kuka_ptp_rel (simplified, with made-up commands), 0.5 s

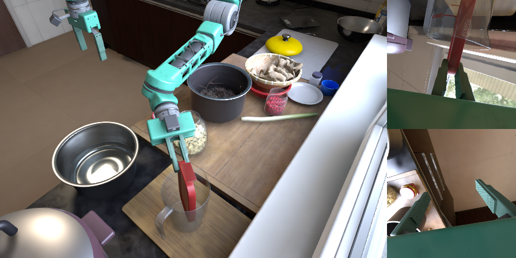R joints -21 -2 56 58 120 148 142, 476 -50 1057, 0 0 -100, 0 -100 0, 104. L joints 9 7 29 52 100 58 59, 638 504 1008, 52 78 -35, -83 55 0, 16. Torso joints 513. Base. Camera 882 730 1487, -55 -44 -71, -63 78 0

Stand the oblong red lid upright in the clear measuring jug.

L: PTP_REL {A1 -0.01, A2 3.00, A3 -4.14, A4 -3.52, A5 -3.26, A6 -2.17, A7 6.44}
L: GRIP(31.8)
